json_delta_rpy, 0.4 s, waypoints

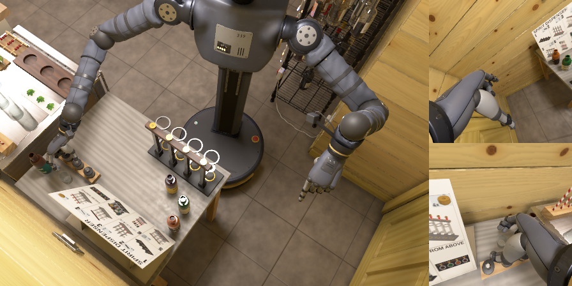R 586 -512 162, 38 33 -86, 58 -81 -5, 56, tips 15 12 124, 24 82 126, 7 82 126, -10 40 66, -22 39 60. L 521 340 502, 0 0 -100, -97 26 0, 72, tips 15 12 123, 15 -106 124, 6 -44 74, -10 -40 66, -21 -39 60. Base. Camera 920 121 1463, -41 -8 -91, -27 96 4

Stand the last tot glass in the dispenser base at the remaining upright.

{"right": {"position": {"x": -5.4, "y": -53.8, "z": 12.8}, "rotation": {"roll": -5.8, "pitch": 3.1, "yaw": -10.1}, "grip": 0.59, "thumb": {"thumb_x": 0.0, "thumb_y": 0.3, "thumb_z": 0.0}, "index": {"index_x": 0.0, "index_y": -0.2, "index_z": 0.0}, "middle": {"middle_x": 0.0, "middle_y": -0.1, "middle_z": 0.0}, "ring": {"ring_x": -0.1, "ring_y": 0.0, "ring_z": 0.1}, "little": {"little_x": 0.4, "little_y": 0.1, "little_z": -0.7}}, "left": {"position": {"x": -0.2, "y": 0.1, "z": -0.1}, "grip": 0.74, "thumb": {"thumb_x": 0.0, "thumb_y": -0.3, "thumb_z": 0.1}, "index": {"index_x": -0.3, "index_y": -0.9, "index_z": 0.1}, "middle": {"middle_x": 0.0, "middle_y": 0.0, "middle_z": 0.8}, "ring": {"ring_x": -0.1, "ring_y": -0.1, "ring_z": -0.1}, "little": {"little_x": 0.0, "little_y": 0.2, "little_z": 0.3}}, "base": {"forward": 0.1, "left": 0.0, "turn_left": 0.0}}
